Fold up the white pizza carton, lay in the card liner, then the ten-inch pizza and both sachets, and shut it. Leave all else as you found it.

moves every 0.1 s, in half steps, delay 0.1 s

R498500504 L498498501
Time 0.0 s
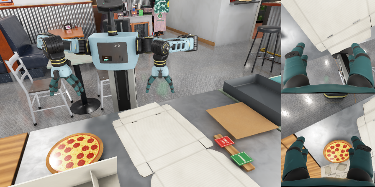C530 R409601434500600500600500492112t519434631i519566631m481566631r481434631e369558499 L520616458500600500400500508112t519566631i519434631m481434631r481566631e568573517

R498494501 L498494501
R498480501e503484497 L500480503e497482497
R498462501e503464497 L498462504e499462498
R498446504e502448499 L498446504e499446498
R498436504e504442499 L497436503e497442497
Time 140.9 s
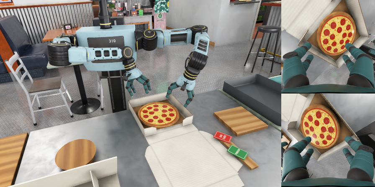C530 R494622466531594485415535540083t518451631i519550631m481549631r481451631e410557439 L542622444469594514415466540084t519550631i519450631m481451631r481549631e577560509

hold
L497498503 B500502500
B500510500
B500520500
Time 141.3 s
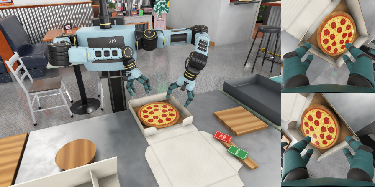C530 R494622466531594485415535540084t518450631i519550631m481550631r481450631e411557439 L542622444469594514415466540084t519550631i519450631m481451631r481550631e578560509

B499530500
B499539500
B499546500
B499551500
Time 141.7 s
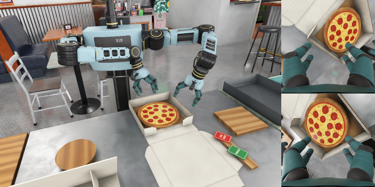C530 R506622467531594485415535540084t518450631i519550631m481550631r481450631e423557440 L554622444469594514415466540084t519550631i519450631m481451631r481550631e590560510

B499554500
B500554500
B500553500
B499550500
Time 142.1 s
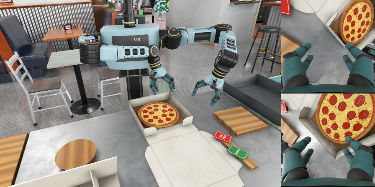C530 R530622468531594485415534540084t518450631i519550631m481550631r481450631e446557440 L578622445469594514415466540084t519550631i519450631m481451631r481550631e613560511

B499545500
B499538500
B499529500
B500519500
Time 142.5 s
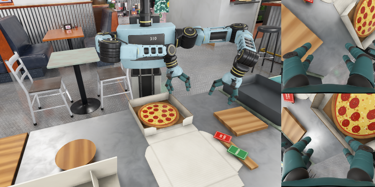C530 R550622469531594485415534540084t518450631i519550631m481550631r481450631e466557441 L598622446469594514415466540084t519550631i519450631m481451631r481550631e633560512

B500509500
hold
hold
hold
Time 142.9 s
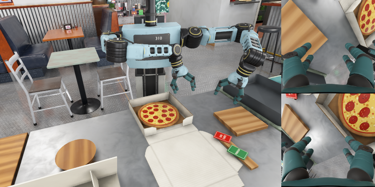C530 R555622469531594485415534540084t518450631i519550631m481550631r481450631e471557442 L602622446469594514415466540084t519550631i519450631m481451631r481550631e638560512

hold
hold
hold
hold
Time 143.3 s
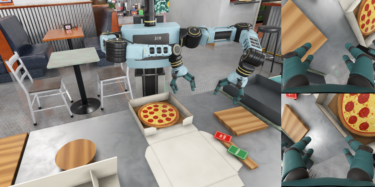C530 R555622469531594485415534540084t518450631i519550631m481550631r481450631e471557442 L603622446469594514415466540084t519550631i519450631m481451631r481550631e638560512

R493458501500496500500 L492500467502486493500
R489416499500492500500 L489504430504474486500
R486386496500490500500 L485506401504464483500
R483378496500490500500 L484506391504460483500
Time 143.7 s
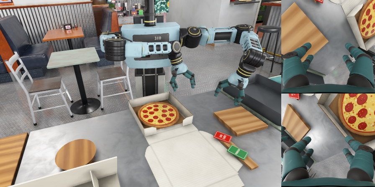C530 R554616469531594486414534538084t518450631i519550631m481550631r481450631e470555441 L602623442471595513411468534084t519550631i519450631m481451631r481550631e638563507

R482378497501488502500 L483506393503458482500
R476378497500488503500 L484504394501458480500
R461386495500488503500 L484504394501460480500
R441396490500488500500 L483504393500460482500
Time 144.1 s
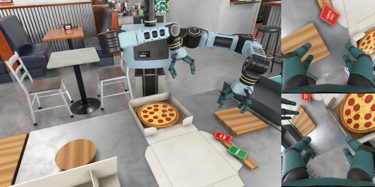C530 R552595468532594488412534532084t518450631i519550631m481550631r481450631e465547442 L600624423478597510403476510084t519550631i519450631m481450631r481550631e635572490

R418420482500490500500 L483506393500458482500
R397446476500490500500 L481510394497458481500
R384470474500488503500 L483516395497458481500
R380486475500488503500 L484528400495458483500
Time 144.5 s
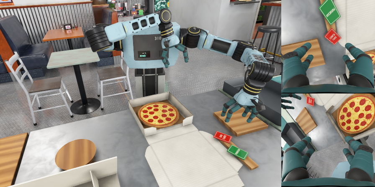C530 R539580465533594490410534527084t518450631i519550631m481550631r481450631e452544441 L598626404485599508402486486084t519550631i519450631m481450631r481550631e626576473

R378496474500488503500 L487550416495458483500
R378500474501490502500t500501500i500499500m500499500 L489566433493458483500
R376500473501490502500 L493566456493458483500
R377500475500490503500 L495554473491460484500
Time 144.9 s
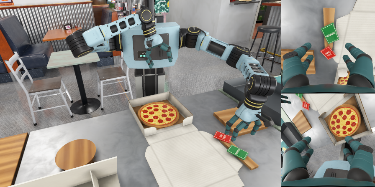C530 R519579460534594492408535520084t518450631i519550631m481550631r481450631e431550443 L596633388493600504408495462084t519550631i519450631m481450631r481550631e615579461

R377500475500488503500 L497534487494472490500
R377502475501488504500
R377502472501488504500 L500504500497496497500
R377502472500490503500r500501500
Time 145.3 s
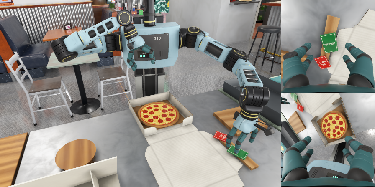C530 R498578455534594495407535514082t518451631i519549631m481549631r481450631e409557454 L595641384499600501416500446084t519550631i519450631m481450631r481550631e611581459

R377500472501490502500
R377500475501490502500
R377500475501488502500
R378500474500488503500
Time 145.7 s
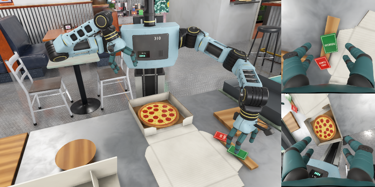C530 R477579450535594497407535508082t518451631i519549631m481549631r481451631e393562472 L595641384500600500416500446084t519550631i519450631m481450631r481550631e611581459

R378500474500488503500
R381500474500490503500
R399500479500490503500
R423500485498490501500
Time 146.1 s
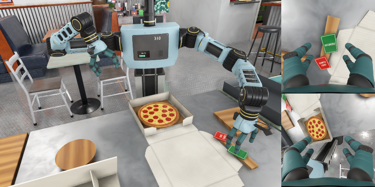C530 R456579445535594500406535501082t518451631i519549631m481549631r481451631e385561490 L595641384500600500416500446084t519550631i519450631m481450631r481550631e611581459

R455500491
hold
hold
hold
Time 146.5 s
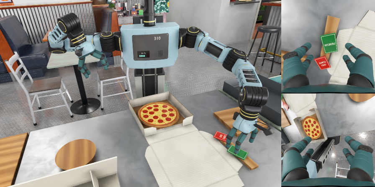C530 R446579443535594501406535497082t518451631i519549631m481549631r481451631e384560497 L595641384500600500416500446084t519550631i519450631m481450631r481550631e611581459

hold
hold
hold
R503498503
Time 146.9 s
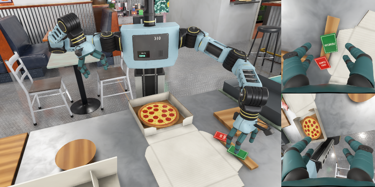C530 R446579443534594501406534497082t518451631i519549631m481549631r481451631e384560496 L595641384500600500416500446084t519550631i519450631m481450631r481550631e611581459

hold
hold
hold
L501516502
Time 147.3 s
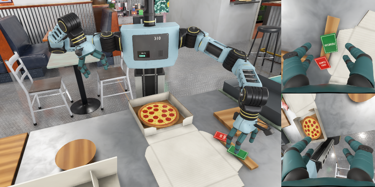C530 R446579443534594501406534497082t518451631i519549631m481549631r481451631e384560496 L595641384500600500416500446084t519550631i519450631m481450631r481550631e611581459

R500500503 L502532499
L503546497500502500500
L503546497
L502540499500504500500
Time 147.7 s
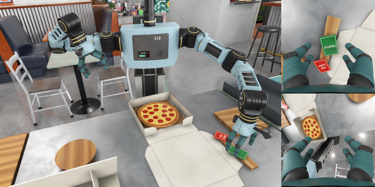C530 R446579443534594501406534497082t518451631i519549631m481549631r481451631e384560496 L596645384500600500416500446084t519550631i519450631m481450631r481550631e610583459

L502528499
L501516502
L501506502
hold
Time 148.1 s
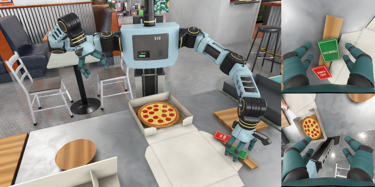C530 R446579443534594501406534497082t518451631i519549631m481549631r481451631e384560496 L596651383500600501415500447084t519550631i519450631m481450631r481550631e608585458

Lt500495500i500506500m500505500r500495500
Lt500488500i500512500m500511500r500489500
Li500512500m500511500
Lt500489500i500512500m500511500r500489500
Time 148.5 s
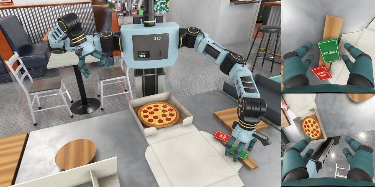C530 R446579443534594501406534497082t518451631i519549631m481549631r481451631e384560496 L596651383500600500415500448074t519545631i519455631m481454631r481546631e608585458

Lt500488500i500512500m500511500r500489500
Lt500488500i500512500m500512500r500488500
Lt500493500i500510500m500512500r500488500
Lt500499499i500503499m500502499r500498499
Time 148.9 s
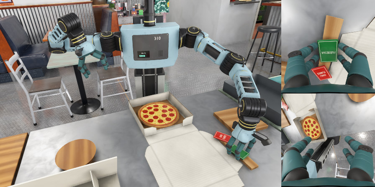C530 R446579443534594501406534497082t518451631i519549631m481549631r481451631e384560496 L596651383500600500415500448047t519531631i519468631m481468631r481533632e608585458

Lt500496498i500509498m500505498r500494498
Lt500493498i500512497m500508497r500491497
Lm500508498r500491498
Li500511498
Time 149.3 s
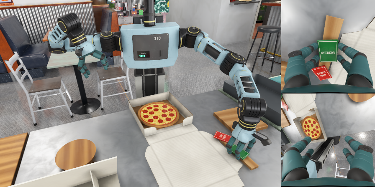C530 R446579443534594501406534497082t518451631i519549631m481549631r481451631e384560496 L596651383500600500415500447046t519530631i519469631m481469631r481532631e608585458

Li500510498
hold
hold
hold
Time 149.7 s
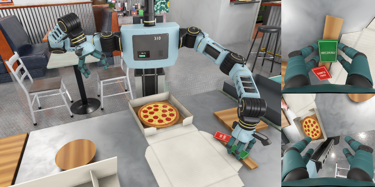C530 R446579443534594501406534497082t518451631i519549631m481549631r481451631e384560496 L596651383500600500415500448046t519530631i519469631m481470631r481532631e608585458

hold
hold
hold
hold
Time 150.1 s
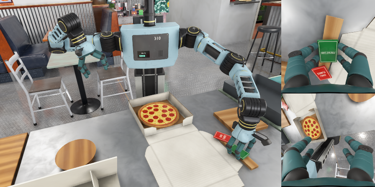C530 R446579443534594501406534497082t518451631i519549631m481549631r481451631e384560496 L596651383500600500415500448046t519530631i519469631m481470631r481532631e608585458

hold
hold
hold
hold
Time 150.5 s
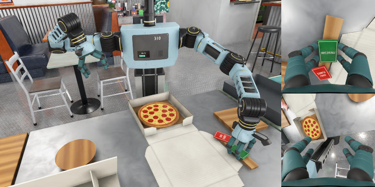C530 R446579443534594501406534497082t518451631i519549631m481549631r481451631e384560496 L596651383500600500415500448046t519530631i519469631m481470631r481532631e608585458

hold
hold
hold
hold
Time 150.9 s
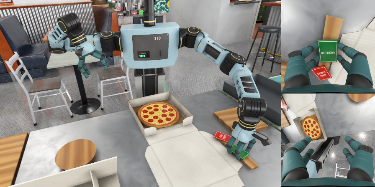C530 R446579443534594501406534497082t518451631i519549631m481549631r481451631e384560496 L596651383500600500415500448046t519530631i519469631m481470631r481532631e608585458

L500496503
L500490503
L500476503
L501444502
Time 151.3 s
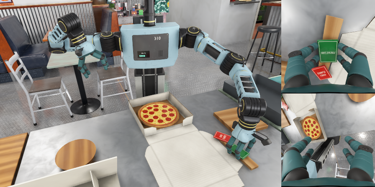C530 R446579443534594501406534497082t518451631i519549631m481549631r481451631e384560496 L596651383500600500415500448046t519530631i519469631m481470631r481532631e608585458

L501414502
L501410502
L500426503
L500456503
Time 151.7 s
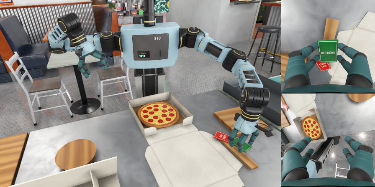C530 R446579443534594501406534497082t518451631i519549631m481549631r481451631e384560496 L596639383500600500415500448045t519530631i519469631m481470631r481532631e611580458

hold
hold
hold
L467500532500504500500
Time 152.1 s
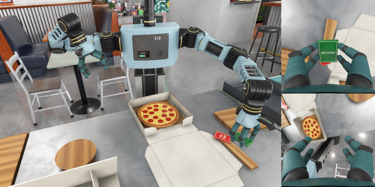C530 R446579443534594501406534497082t518451631i519549631m481549631r481451631e384560496 L596634383500600500415500448045t519530631i519469631m481470631r481532631e611579458

L432500559500506500500
L407500582500508500500
L401500587500508500500
L399502588501508502500e516506518
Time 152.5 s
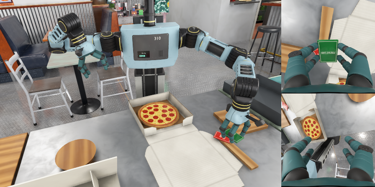C530 R446579443534594501406534497082t518451631i519549631m481549631r481451631e384560496 L587634390501600500413500450045t519530631i519469631m481470631r481532631e615580462

L399502588501508502500
L399504588503508503500
L399502588503508503500
L399502588504508502500
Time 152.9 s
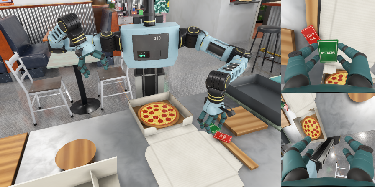C530 R446579443534594501406534497082t518451631i519549631m481549631r481451631e384560496 L569634405501600499411500454045t519530631i519469631m481470631r481532631e617581465

L398502590503508500500
L396502588501508502500
L398502587501508502500
L399502588501508502500
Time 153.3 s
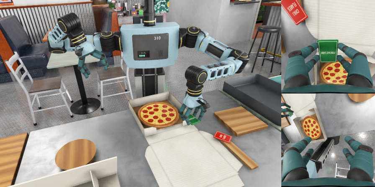C530 R446579443534594501406534497082t518451631i519549631m481549631r481451631e384560496 L552635420501600499409501458045t519530631i519469631m481470631r481532631e614584463

L399502588501508502500i500511498m500507499
L399502588501508502500
L401500584501508502500
L419500571501508502500
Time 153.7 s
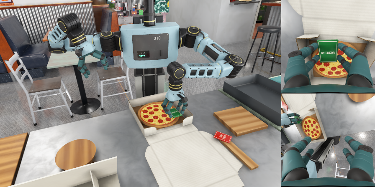C530 R446579443534594501406534497082t518451631i519549631m481549631r481451631e384560496 L534635435501600500407500463045t519530631i519469631m481470631r481532631e606588458

L440500553501506502500
L467500532
L486502515
L498518507
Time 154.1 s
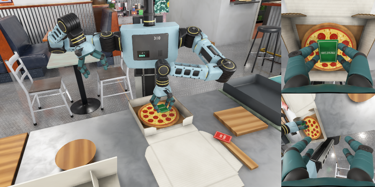C530 R446579443534594501406534497082t518451631i519549631m481549631r481451631e384560496 L522635445501600500406501466045t519530631i519469631m481470631r481532631e597591454

L501538504
L503552503
L501556502
L501546502
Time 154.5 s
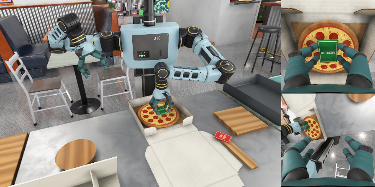C530 R446579443534594501406534497082t518451631i519549631m481549631r481451631e384560496 L521641445500600500406500466045t519530631i519469631m481470631r481532631e596593455

L501536502t500495499i500509498m500505499r500494499
L501520502t500498500i500503500m500502500r500498500
Lt500501500i500499500m500499500r500501500
Lt500503500i500497500m500497500r500503500
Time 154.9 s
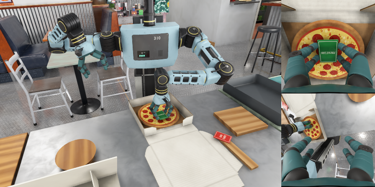C530 R446579443534594501406534497082t518451631i519549631m481549631r481451631e384560496 L521648445500600500406500466046t519530631i519468631m481469631r481532631e597596457

Lt500505500i500495500m500495500r500505500
Lt500510500i500491500m500491500r500509500
Lt500507500i500493500m500493500r500506500
Li500496500
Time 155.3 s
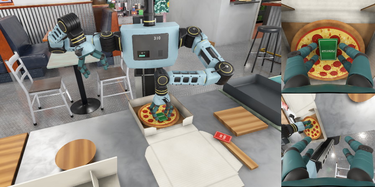C530 R446579443534594501406534497082t518451631i519549631m481549631r481451631e384560496 L521648445500600500406500466057t519536631i519463631m481464631r481537631e597596457

hold
hold
hold
hold
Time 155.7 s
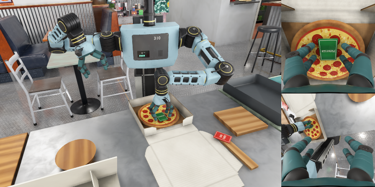C530 R446579443534594501406534497082t518451631i519549631m481549631r481451631e384560496 L521648445500600500406500466064t519540631i519460631m481460631r481540631e597596457

hold
hold
hold
hold
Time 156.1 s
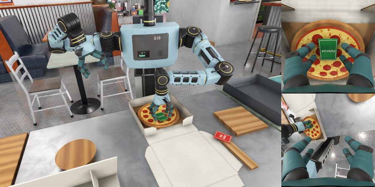C530 R446579443534594501406534497082t518451631i519549631m481549631r481451631e384560496 L521648445500600500406500466064t519540631i519460631m481460631r481540631e597596457

L503494503
L503464503
L501430502
L501404502500502500500
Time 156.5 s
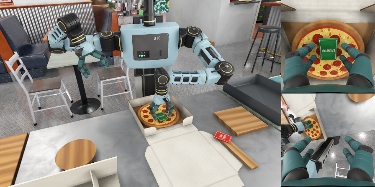C530 R446579443534594501406534497082t518451631i519549631m481549631r481451631e384560496 L521646445500600500406500466064t519540631i519460631m481460631r481540631e597595456

L501400502e496440469
L501414502e499430469
L501434502e500432473
L503460503e500456484
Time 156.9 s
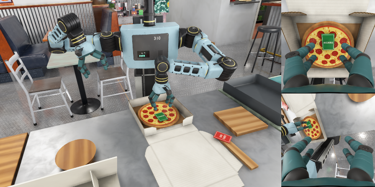C530 R446579443534594501406534497082t518451631i519549631m481549631r481451631e384560496 L521630445500600500406500467064t519540631i519460631m481460631r481540631e597587452

hold
hold
hold
hold
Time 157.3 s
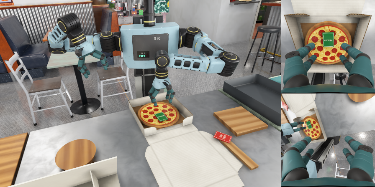C530 R446579443534594501406534497082t518451631i519549631m481549631r481451631e384560496 L521625445500600500406500467064t519540631i519460631m481460631r481540631e597581450

hold
L537508481500496500500t500501500i500499500m500499500r500501500
L571516459500492500500t500502500i500498500m500498500r500502500
L597522444500488500500
